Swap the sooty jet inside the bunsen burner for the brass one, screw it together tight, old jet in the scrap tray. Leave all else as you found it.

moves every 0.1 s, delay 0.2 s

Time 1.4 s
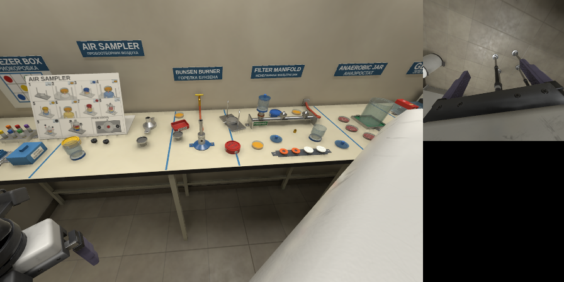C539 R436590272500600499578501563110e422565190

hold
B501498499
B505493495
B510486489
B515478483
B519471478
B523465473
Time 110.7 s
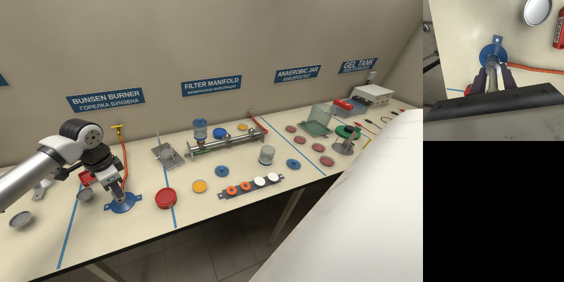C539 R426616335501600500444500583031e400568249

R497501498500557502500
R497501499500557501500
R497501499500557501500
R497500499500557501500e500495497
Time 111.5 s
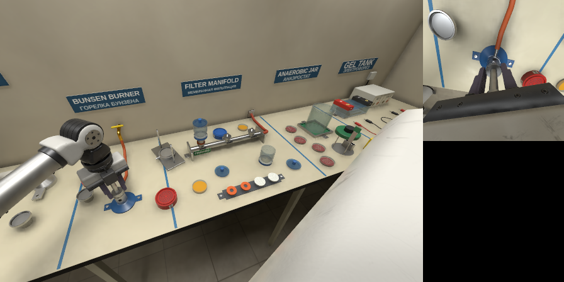C539 R425616335500600500577500564032e400570250

R499500498500502500500
hold
hold
R499500498499512500500
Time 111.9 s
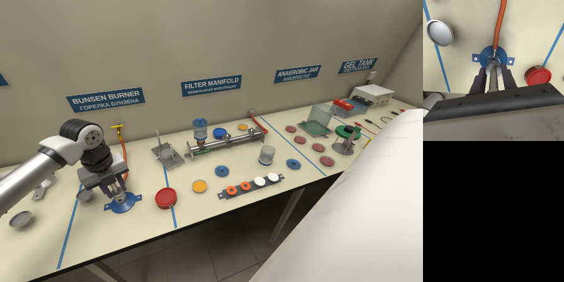C539 R425616335500600501578500563032e400570249

R499500498499522500500
R499501499499528500500
R499501499500527500500
R499501499500518500500
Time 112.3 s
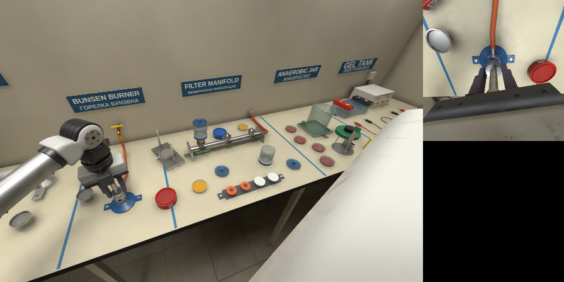C539 R425616335500600500592500540033e400570250

R499500499500508500500
hold
hold
R499500499500500500518
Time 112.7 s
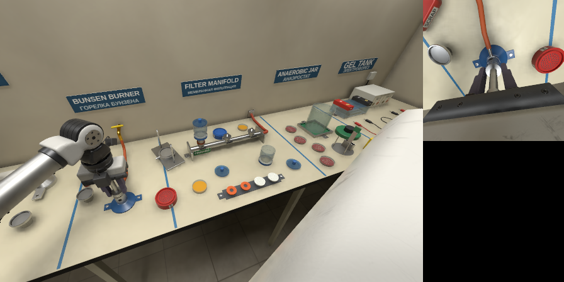C539 R425616335501600500596500529032e400571250

hold
hold
hold
hold
hold
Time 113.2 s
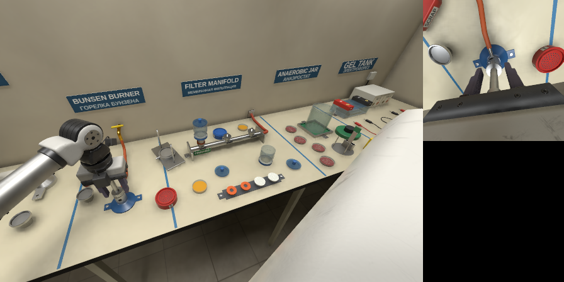C539 R425616334501600500596500529050e400571249

R500499500
R500491500
R500480500
R500465500e503472499
R500455500e506459499
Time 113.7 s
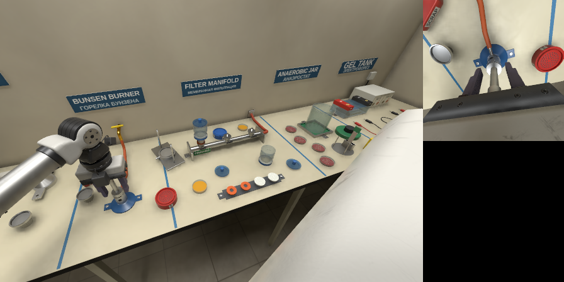C539 R425612334500600500596500529050e400569250

R500451500e507460500
R501455499500500500519
R506462493
R512466484
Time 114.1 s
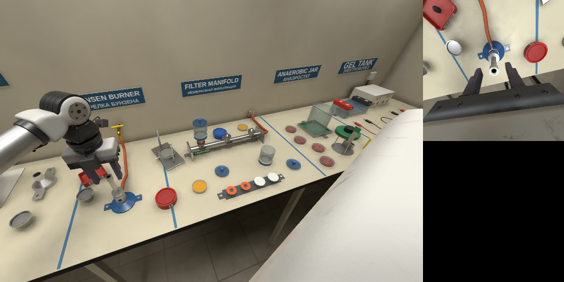C539 R425595334500600500596500529050e403555250

R519469474
R522472470
R519481473
R514490481
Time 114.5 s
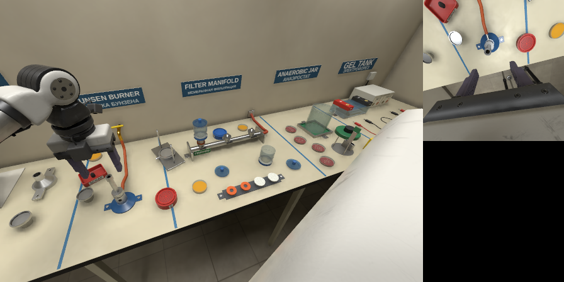C539 R432582326500600500596500529069e405549244

R507497490
R503500496
hold
hold
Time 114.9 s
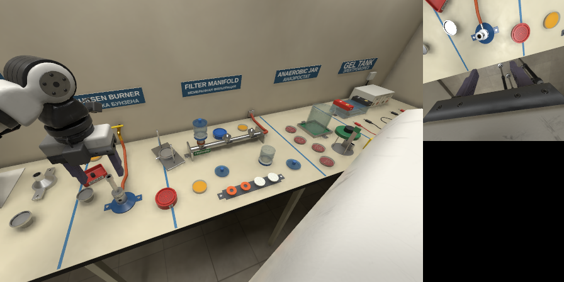C539 R436579320500600500596500529069e405548241

hold
hold
hold
hold
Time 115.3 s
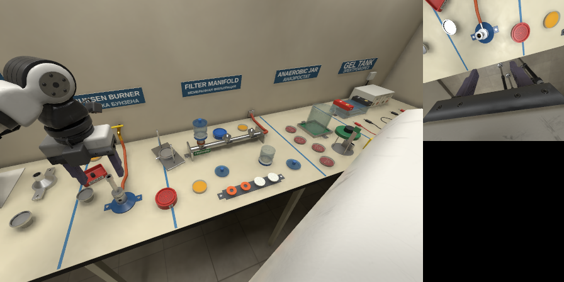C539 R436579320500600500596500529069e405548241

hold
hold
hold
hold
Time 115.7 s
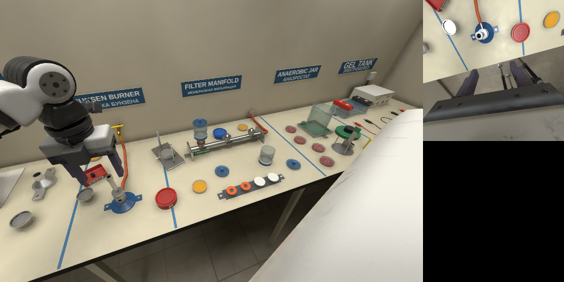C539 R436579320500600500596500529069e405548241

done
